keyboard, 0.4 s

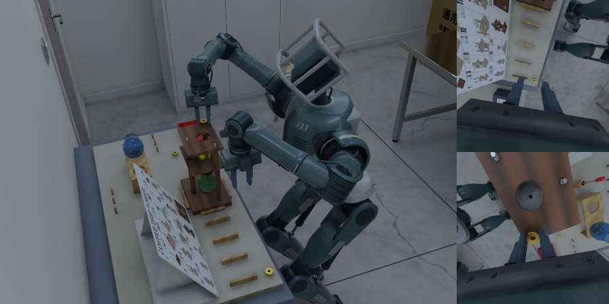R -134 942 1404, 0 100 0, -99 0 -15, 24. L -4 939 1058, 0 100 -1, 95 0 32, 36. Base. Camera 1252, -3 61 79, 100 5 0

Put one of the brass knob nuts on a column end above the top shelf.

R> e44 x4
